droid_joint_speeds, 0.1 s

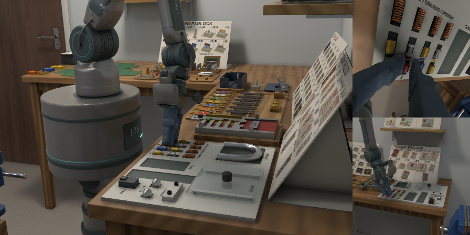R joints 16 29 140 -82 24 -116, 361 -200 26, 0 -43 -90, 0 -90 43, 13. Torso joints 210. Base. Camera 748 -1232 423, -32 90 -29, 95 32 -3

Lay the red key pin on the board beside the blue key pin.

[0.01, -0.05, -0.01, 0.12, 0.01, -0.15, 0.85, 0.000, 0.000, 0.000, 0.00]
